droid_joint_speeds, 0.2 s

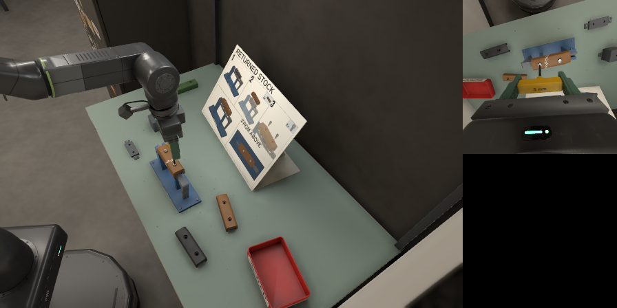R joints -32 30 70 0 80 -169, 533 216 234, 0 -1 -100, -35 94 0, 75. Torso joints 393. Base. Camera 640 -331 865, 7 62 -78, 100 -8 2

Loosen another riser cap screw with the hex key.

[-0.11, -0.04, -0.18, 0.01, 0.23, 0.94, 0.40, 0.000, 0.000, 0.000, 0.00]
